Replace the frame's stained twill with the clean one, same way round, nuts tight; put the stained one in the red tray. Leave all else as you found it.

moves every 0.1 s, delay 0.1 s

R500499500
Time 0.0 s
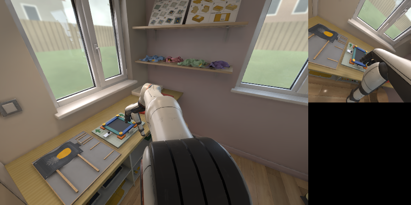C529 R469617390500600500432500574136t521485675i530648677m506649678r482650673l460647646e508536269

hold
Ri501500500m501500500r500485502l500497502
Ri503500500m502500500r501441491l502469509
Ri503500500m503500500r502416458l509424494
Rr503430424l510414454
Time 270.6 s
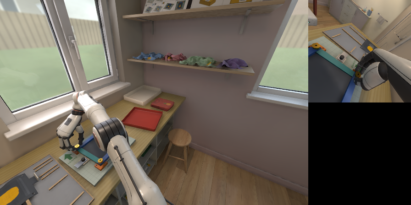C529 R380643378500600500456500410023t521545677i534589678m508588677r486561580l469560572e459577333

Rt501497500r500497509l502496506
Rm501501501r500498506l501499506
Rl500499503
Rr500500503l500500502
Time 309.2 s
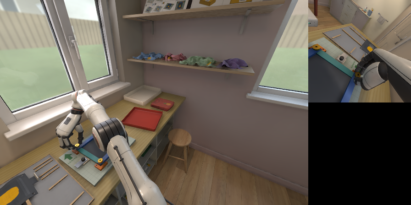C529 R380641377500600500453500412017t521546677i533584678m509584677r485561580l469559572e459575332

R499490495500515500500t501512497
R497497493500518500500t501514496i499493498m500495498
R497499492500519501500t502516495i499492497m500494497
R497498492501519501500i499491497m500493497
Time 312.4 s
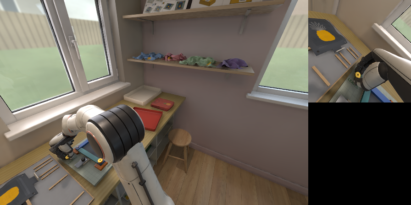C529 R372650364500600500404500528023t521543677i534587678m509588677r485561580l469559572e479544300

Rt500498500m500503501r500497509l501497507
Rr500499506l501499504
Rm500501500r500500504l502497505
Rr500500503l501498504
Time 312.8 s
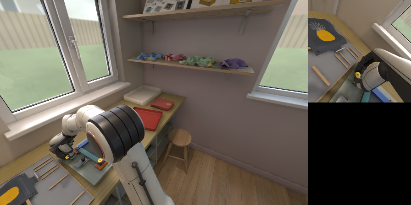C529 R372650364500600500404500528030t521541677i534592678m509592678r486558588l469557578e479544300

Rl501498504
Rr500500503
R502496500500501500500r500500503l500501502
R501484500500504500500r500500503
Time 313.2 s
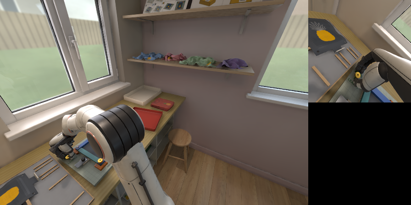C529 R373649364500600500404500529030t521540677i534592678m509592678r486557592l470554583e479543300

R502470499500509500500l500501502
R506464498500513500500
R512468497500516500500
R520481496500517500500
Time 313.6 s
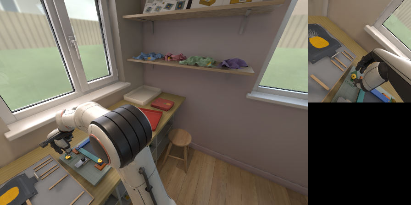C529 R375636363500600500411500546030t521540677i534592678m509592678r486557594l470555585e485540293

R526493494500518500500
R529499493500519499500
R530499494501519499500
R531499494501518499500
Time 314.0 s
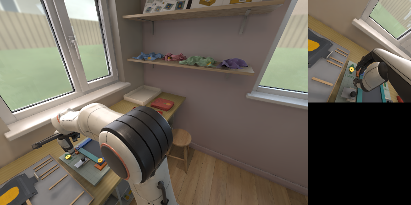C529 R387635361499600500428499569030t521540677i534592678m509592678r486557594l470555585e494537285

R531500493500518499500
R530500493500519498500
R530500494500519498500
R530500494500519499500
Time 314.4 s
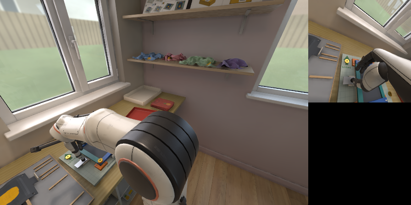C529 R398635359499600500447499585030t521540677i534592678m509592678r486557594l470555585e501536280

R531500494500519499500
R531500494499519498500
R530500494499519498500
R530501493500519498500
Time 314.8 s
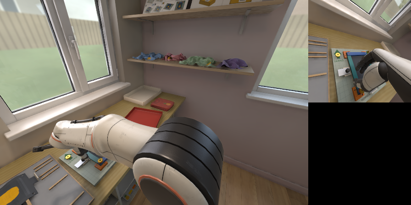C529 R412634356498600500478499597030t521540677i534592678m509592678r486557594l470555585e509535275

R530502493500518498500
R528504495499518498500
R523509496499517499500
R514518497499514499500
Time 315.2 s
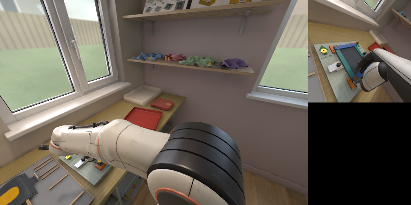C529 R423635354499600501502499600030t521540677i534592678m509592678r486557594l470555585e512535273

R506524498499510498500
R501516499
R501505500500501499500
hold
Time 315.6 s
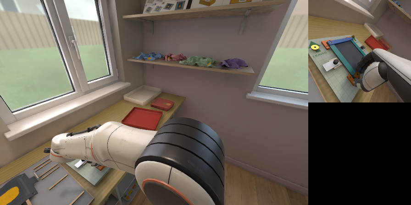C529 R425643353500600500514500599030t521540677i534592678m509592678r486557594l470555585e508535275

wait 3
R500500500
R500501500
hold
hold
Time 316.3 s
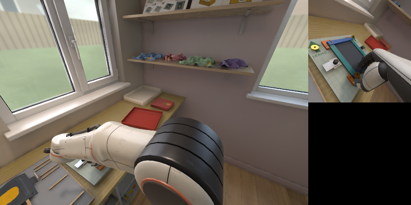C529 R425643353500600500514500599030t521540677i534592678m509592678r486557594l470555585e508535276

hold
R500500501
R499500501500503500500
R499500501500520500500
R499500501500538500500
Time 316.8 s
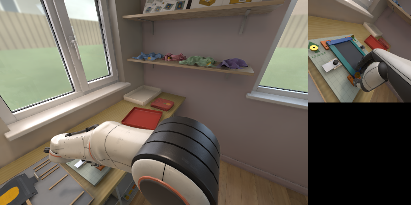C529 R425643354500600500519500598030t521540677i534592678m509592678r486557594l470555585e507535276

R499500501500546499500
R500501500500547499500
R501501500500548499500
R501501500499548499500
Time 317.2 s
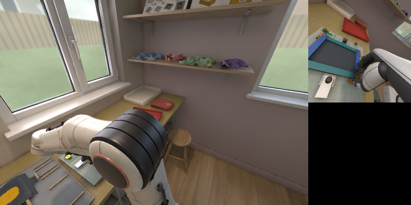C529 R425643354500600501577500564030t521540677i534592678m509592678r486557594l470555585e490537285

R501501500499547500500
R501500501499548500500
R501500501499548500500
R501500501499547500500
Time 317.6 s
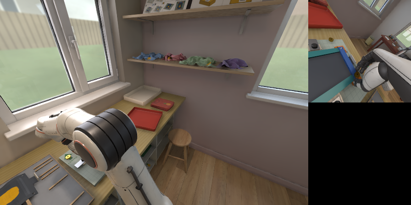C529 R425643353500600501599500487030t521540677i534592678m509592678r486557594l470555585e473546299

R502500500499547500500
R502500500499544500500
R502500500499527500500
R502499500499509501500
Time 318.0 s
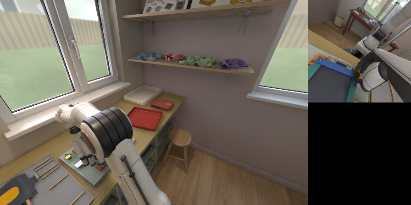C529 R425643353501600500577499436030t521540677i534592678m509592678r486557594l470555585e471549306

hold
R501499500
R501500500500500500500t501503500i500497500m500498500
Rt501506500i500495500m500492500
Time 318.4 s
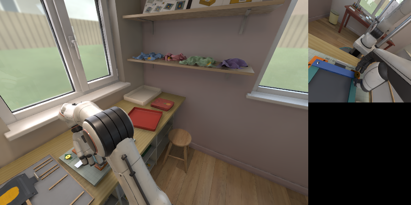C529 R425643353500600499575500433029t521541677i534591678m509591678r486557594l470555585e471550308

R501499499i500494500m500491500
Rt500505500i500494500m500495500
R501499499t500501500i500497500m501500500
Rt500509497i499496498m500498498r500500498l501500499
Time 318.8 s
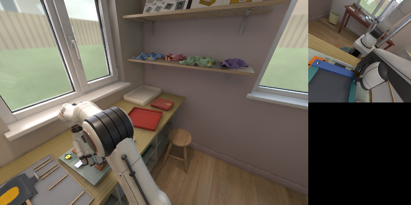C529 R425643353500600500574500433019t522545677i534586679m509584678r486557594l470555585e471550308

R501500499500496500500t501517494i498493497m500493497r500500496l501501496
R501500499500477500500t501514496i499494498m499495498r500500496
R501499499500457500500t501514496i499493498m500495498r500500496l501501496
R501499499501448500500t501516495i499491497m500494497r500500496l501501496
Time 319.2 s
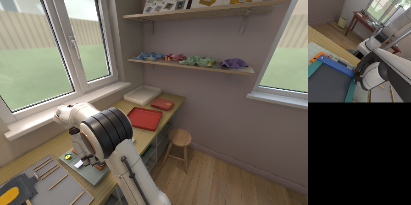C529 R425643353500600499592500461016t522547676i534586678m509583677r486557589l470556581e471548303

R500499499501446500500t501518494m500493497r500500496
R500499500500446500500t501520494i498489497m499492497r500501496l500501497
R501499500500446500500t502521493i498489496r500501496l500501497
R501498499501446500500m500491496r500501496l500501497
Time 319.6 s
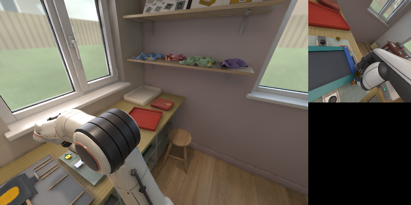C529 R425643353500600499591501541015t521548676i534586678m508583677r486558584l470558576e481541290

R501499499501446500500r499501496l500501497
R501499499501446500500
R501498499501447501500r499502498l500501498
R501499499500448502500
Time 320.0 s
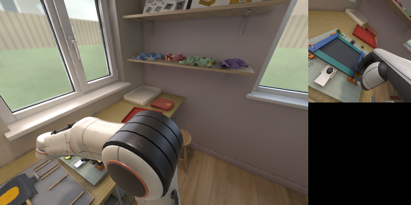C529 R425643353501600499542500591015t522548676i534586678m509583677r486559581l469559573e496536282

R501499499500451502500
R500498499501461501500r500502499
R500499499501472501500
R500499499500477502500
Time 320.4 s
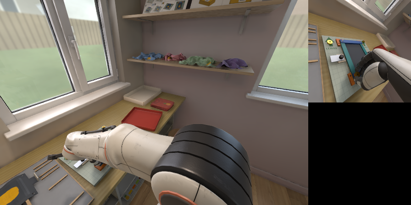C529 R425644353502600500472501596015t522548676i534586678m509583677r486561580l469559572e515536271

R501499500500479502500
R501499500500479502500
R501499500500481501500
R501499500500483501500
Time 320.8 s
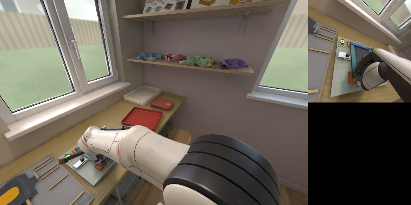C529 R425643353501600500444501583015t522548676i534586678m509583677r486561580l469559572e517536267

R501499500500484501500
R501499500500485501500
R501499500500485501500
R501499500500485501500
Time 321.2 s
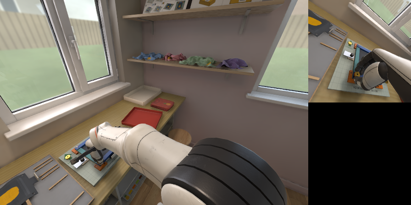C529 R425643353501600500428500569015t522548676i534586678m509583677r486561580l469559572e517536266

R501499500500484500500
R500499500499483500500
R500499500499481501500
R500499500500480501500
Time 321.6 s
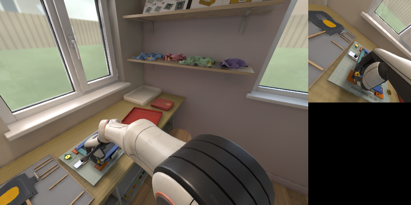C529 R425643353500600500411500545015t522548676i534586678m509583677r486561580l469559572e513536269

R500499500500481500500
R500500500499481500500
R501500500499476501500
R501499500499469501500
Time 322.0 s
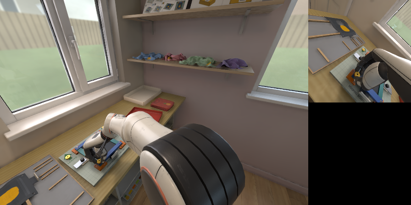C529 R425643353500600500402500520015t522548676i534586678m509583677r486561580l469559572e509535273

R500500500499465500500
R500500500499460500500
R500500499499453500500
R501500499499449499500
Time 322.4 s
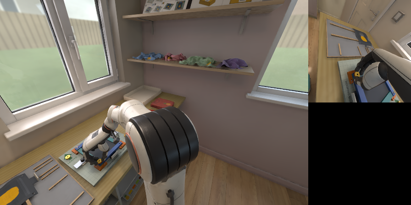C529 R424643353499600501407500463015t522548676i534586678m509583677r486561580l469559572e501536286

R501500499499447499500
R501501500499459499500t502520494i497488496
R501501500498481498500
R501500500499495498500
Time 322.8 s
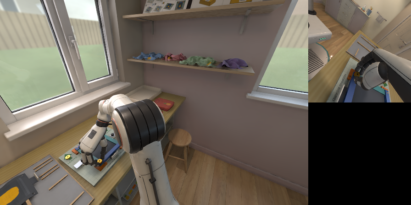C529 R424643353498600501449500414015t522548676i534586678m509583677r486561580l469559572e490541303

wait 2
Rt501510497i499494498m499495498
R502500499t501500500i500499500m500499500
Rt500499500i500501500m500501500
Rt500499500i500502500m501502500
Rt500499500i500502500m500502500
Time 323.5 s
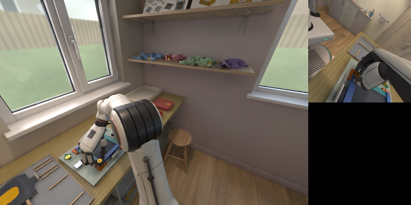C529 R425643353500600500450500413020t521546676i534588678m509585677r486561580l469559572e489542304

Rt500498500i500503500m500503500
Rt500496500i500504500m500504500
Ri500502500
Rm500503500r500499502l500499502
Rm500502500r500500505
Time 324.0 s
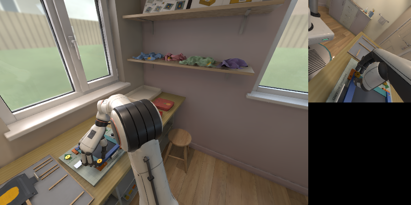C529 R425643353500600500450500413026t521543676i534591678m509589677r486561580l469559572e489542304

Rt500499500i500501500r500499506l501497507
Rm500501501r500495506l501498504
R501499500500512500500m500501501r500496506l501498507
R501499500500534500500r500498506l501499506
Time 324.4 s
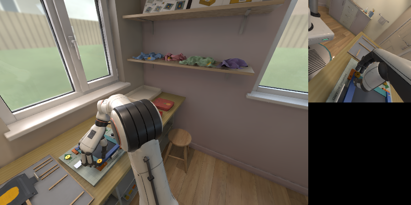C529 R425643353500600500450500413029t521542676i534592678m509591677r486559586l469556578e489542304

R501499499500548500500r500501505
R501498499501552501500r500500503
R501498500502550501500r500500502l500500501
R502498499502544501500
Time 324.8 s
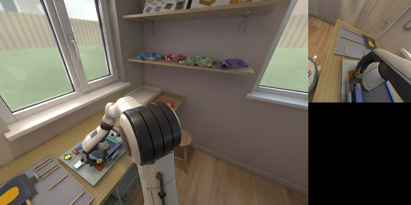C529 R424644353501600499405501468029t521541676i534592678m509592678r486557593l470555584e501536286

R501499499502538501500
R501499499502533501500
R501498499502526501500
R501499500502521501500
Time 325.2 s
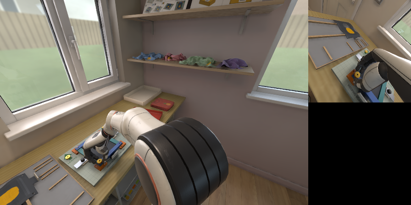C529 R425643353501600499402501518030t521541676i534592678m509592678r486557594l469555584e508535275

R500499500501520500500
R500499500501519500500
R500499499501519500500
R500499499501517500500
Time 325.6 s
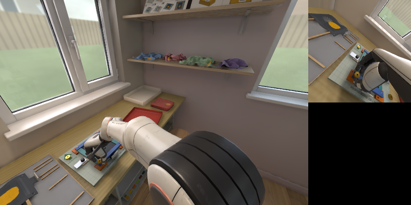C529 R425643353500600499412500547030t521541676i534592678m509592678r486557594l469555584e513536269

R500499500501516500500
R500499500501515500500
R500499499501515500500
R500500499500516499500
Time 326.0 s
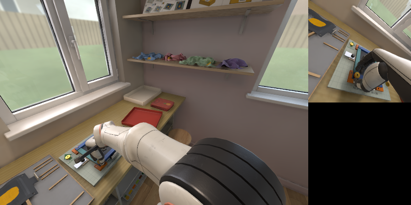C529 R425643353500600500427500568030t521541676i534592678m509592678r486557594l469555584e516536266

R500500500500516499500
R500500500500516500500
R500500500500518500500
R500500500500521499500
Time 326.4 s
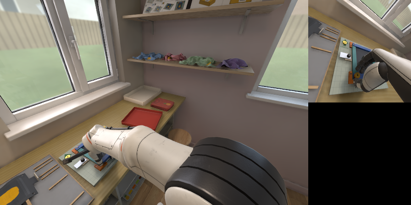C529 R425643353499600500448500586030t521541676i534592678m509592678r486557594l469555584e518536267

R500500500500522499500
R500500500500522499500
R500500500500526499500
R501500500500537499500
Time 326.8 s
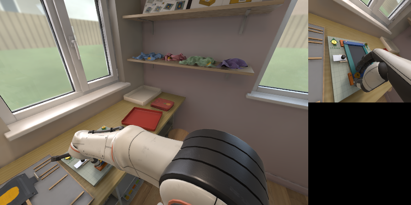C529 R425643353500600500480500598030t521541676i534592678m509592678r486557594l469555584e514536272

R500500501500546499500
R500501501500551499500
R500502500500553499500
R500502499499554498500
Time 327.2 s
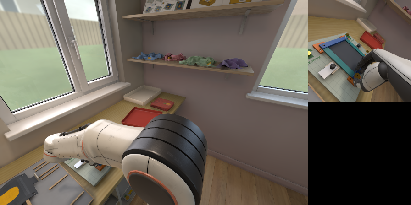C529 R425643354499600501539500592030t521541676i534592678m509592678r486557594l469555584e501536279

R500501499498554499500
R501501499498554499500
R501502499498554499500
R501502499498554500500
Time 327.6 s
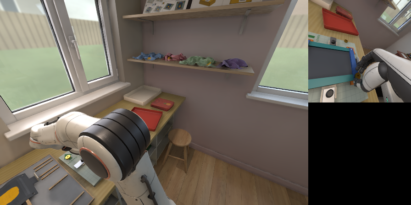C529 R425643353500600502597500524030t521541676i534592678m509592678r486557594l469555584e476543294

R501501499498554500500
R501501500498554501500
R500501500498549501500
R501500499498529501500
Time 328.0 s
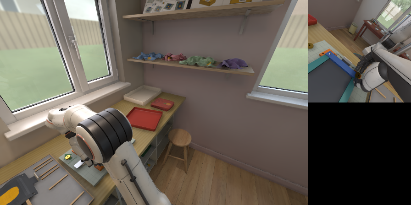C529 R425643353501600501589500454030t521541676i534592678m509592678r486557594l469555584e471548304

hold
hold
hold
R500499499t500502500i500497500m500496500
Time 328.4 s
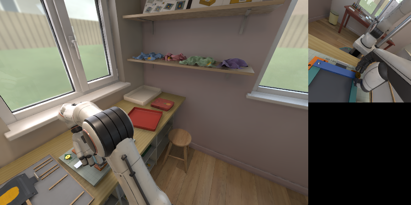C529 R425643353500600500575500433030t521541676i534592678m509592678r486557594l469555584e471550307

R499499497t500508500i500495500m500495500
Rt500509500i500495500m500495500
R501499499500496500500t500503500i500495500m500495500
R501499499500478500500t500497500i500495500m500495500
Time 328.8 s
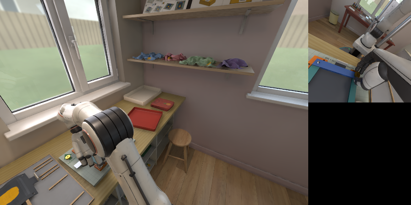C529 R424643353500600500576500435019t521546677i534587678m509586678r486557594l469555584e471549307

R501500499500457500500t501504499i500499499m500498499
R501499499500448500500t501512497i499497498m500497498r500501497l501501497
R501499499500446500500t501520495i499495498m499496498r500500496l501501496
R501499499501445500500i498492497m499494497r500500496
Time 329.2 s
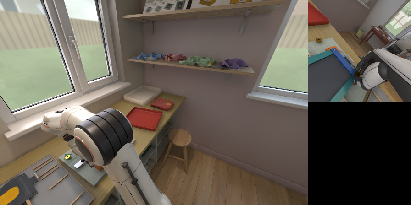C529 R424644352500600499600500502017t522548676i534587678m509585678r486557591l470556582e474544297

R501498500501446500500t500517495r500500496l501501496
R501498500501446500500i498491497m500493497r500500496
R500498499501446500500i499491498r500501496l501501497
R501498499501446500500r500501496l500501497
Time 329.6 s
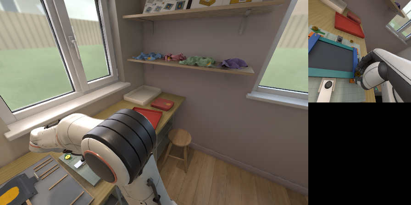C529 R424644353500600499574500567016t521548676i533587677m509585677r486557587l470557578e485539287

R501498499500447501500
R501498499500448501500r499501496l500501497
R501499499500451501500
R501499499501460502500r499501497l500501497
